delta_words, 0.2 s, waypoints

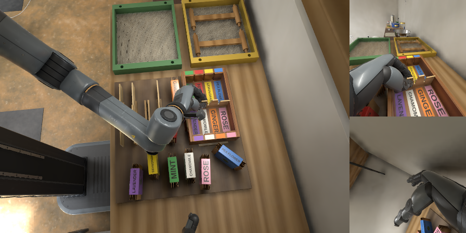R 69 386 -82, 68 -1 74, 71 26 -65, 96, tips 17 -13 122, 29 106 124, 6 107 125, -18 107 121. L 91 651 285, 63 77 10, 15 0 -99, 0, tips 17 -38 123, 24 -53 125, 6 -55 124, -14 -43 56. Camera 722, 0 94 34, 100 0 0

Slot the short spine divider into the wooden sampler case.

R right 0 L up 1t500498500i500502500m500501500r500500500
